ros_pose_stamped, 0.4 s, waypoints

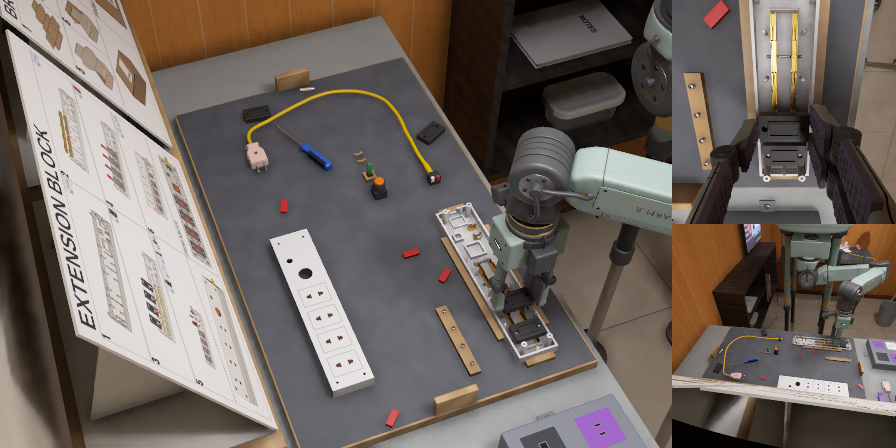R 542 187 73, 0 0 -100, -100 -6 0, 43. Base. Camera 972 861 1124, -17 -63 -76, -96 28 -2
pose: {position: {x: 0.5419, y: 0.1866, z: 0.0733}, orientation: {x: 0.728, y: -0.685, z: -0.001, w: 0.002}}
gripper: {position: 0.0432}
base: {forward: 0.0000, left: 0.0000, turn_left: 0.000}

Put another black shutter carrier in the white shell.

pose: {position: {x: 0.5416, y: 0.1864, z: 0.0643}, orientation: {x: 0.730, y: -0.683, z: 0.000, w: 0.002}}
gripper: {position: 0.0368}
base: {forward: 0.0001, left: 0.0000, turn_left: 0.000}
